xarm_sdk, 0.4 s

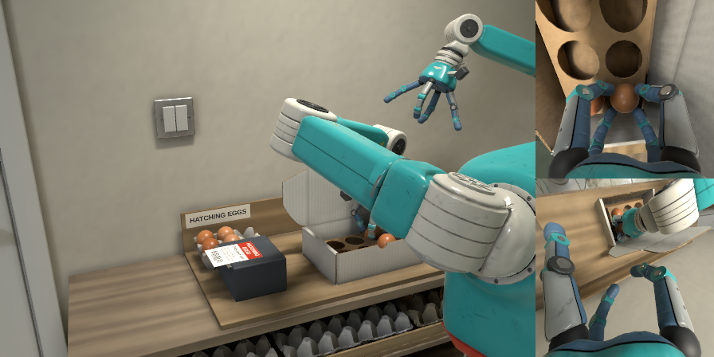R 489 -131 1169, 6 49 -87, 91 33 25, 126, tips 0 -90 114, 20 0 123, 0 92 112, -20 0 123. L 466 15 924, 12 -2 -99, 79 61 8, 40, tips 0 27 123, 27 0 123, 0 -26 123, -25 0 122. Camera -304 722 1387, 83 -46 -31, -49 -87 -3
right.set_servo_cartesian([488.9, -130.6, 1169.3, 163.8, -25.3, 116.9])
right.set_gripper_position(850)
right.move_thumb(0.0, -90.4, 113.5)
right.move_index(19.6, 0.0, 123.0)
right.move_middle(0.0, 91.9, 111.6)
right.move_ring(-20.1, 0.0, 123.2)
left.set_servo_cartesian([466.4, 15.1, 923.7, 175.4, 4.9, 127.5])
left.set_gripper_position(267)
left.move_thumb(0.0, 27.1, 122.7)
left.move_index(27.0, 0.0, 122.6)
left.move_middle(0.0, -25.8, 122.8)
left.move_ring(-25.4, 0.0, 122.3)

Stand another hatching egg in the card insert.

right.move_thumb(0.0, -90.8, 113.8)
right.move_index(20.4, 0.0, 123.3)
right.move_middle(0.0, 91.7, 111.7)
right.move_ring(-20.2, 0.0, 123.2)
left.set_servo_cartesian([466.4, 15.2, 923.7, 175.4, 4.9, 127.5])
left.set_gripper_position(351)
left.move_thumb(0.0, 32.8, 122.7)
left.move_index(32.0, 0.0, 122.6)
left.move_middle(0.0, -32.7, 122.9)
left.move_ring(-31.4, 0.0, 122.3)
